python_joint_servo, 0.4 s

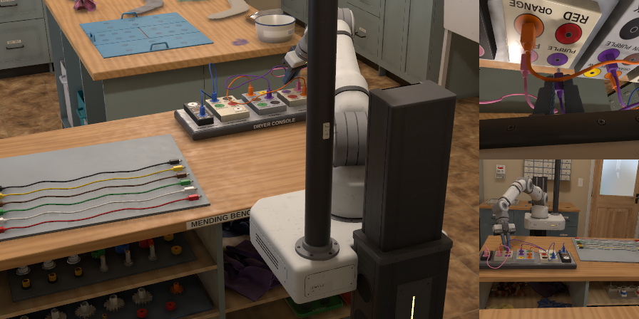R joints 20 65 48 33 45 -60, 868 -202 104, 53 21 -82, -36 93 1, 11. Torso joints 544. Base. Camera -1238 728 937, 85 -30 -44, -35 -94 -2
arm.servo_j([0.346, 1.138, 0.834, 0.568, 0.780, -1.043])
arm.gripper.move(0.011)
torso.move(0.544)
base.move(0.000, 0.000, 0.000)

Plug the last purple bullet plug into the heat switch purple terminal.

arm.servo_j([0.346, 1.158, 0.832, 0.580, 0.763, -1.058])
arm.gripper.move(0.000)
